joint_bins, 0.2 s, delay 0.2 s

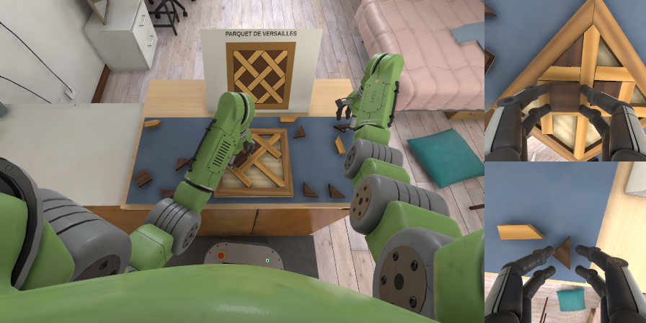R joints 15 46 -3 56 138 122 108, 631 -342 54, 0 0 -100, 97 26 0, 32, tips 18 -24 147, 18 24 146, -18 24 146, -18 -24 147. L joints -22 -17 58 68 126 140 -72, 444 54 66, 0 0 -100, 77 -63 0, 44, tips 18 29 147, 18 -31 146, -18 -30 147, -18 30 147. Torso joints 750. Base. Head 5 64. Camera 96 5 755, 43 4 -90, 9 -100 0

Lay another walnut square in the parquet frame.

128 128 127 127 130 125 130 64 128 128 128 128 128 128 128 128 128 128 128 128 128 128 127 128 129 127 129 60 128 128 128 128 128 128 128 128 128 128 128 128 128 128 128 128 128 128
